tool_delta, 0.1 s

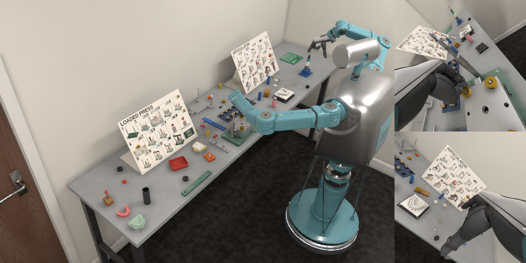R 741 1091 2047, 0 100 0, -75 0 66, 70, tips 15 -12 123, 15 103 125, 6 43 75. L 256 1299 1687, 0 100 2, -39 1 -92, 0, tips 16 -55 113, 24 -57 124, 5 -54 123. Base. Camera 1388, 0 64 76, 100 0 0

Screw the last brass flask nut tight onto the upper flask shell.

R501500500t500501500i500503499m500500500 L500504500500500500533t499533509i500486502m502483503 B500500500
